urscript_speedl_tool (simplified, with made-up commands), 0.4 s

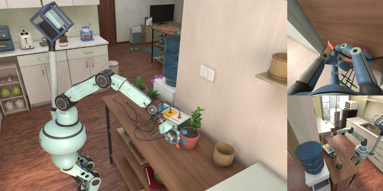R 206 884 1017, 56 74 -36, 24 27 93, 16, tips 0 28 101, 9 3 144, -9 4 145. Base. Camera 1017, 1 48 88, 100 -1 0

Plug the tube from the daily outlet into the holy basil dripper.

speedl(in_tool([-0.050, 0.058, -0.046, -0.36, -0.10, 0.60]), a=5)
rq_move(254)
set_thumb([0.000, 0.000, 0.000])
set_index([0.000, 0.000, 0.000])
set_middle([0.000, 0.000, 0.000])
set_base([0.000, 0.000, 0.000])
